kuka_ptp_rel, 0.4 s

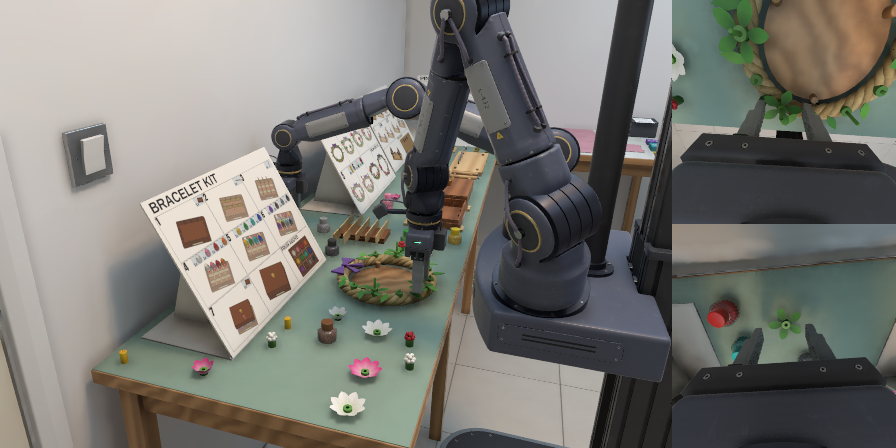R joints -6 72 -9 37 -12 72 6, 677 -170 43, 0 0 -100, 2 -100 0, 58. L joints -41 37 -13 134 -26 22 55, 282 70 43, 0 0 -100, 1 -100 0, 51. Torso joints 505. Base. Camera 111 1046 549, 32 -88 -36, -94 -34 -1

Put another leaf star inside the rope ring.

R: PTP_REL {A1 0.80, A2 2.11, A3 -0.05, A4 0.20, A5 -0.04, A6 -2.46, A7 0.01}
L: GRIP(48.1)
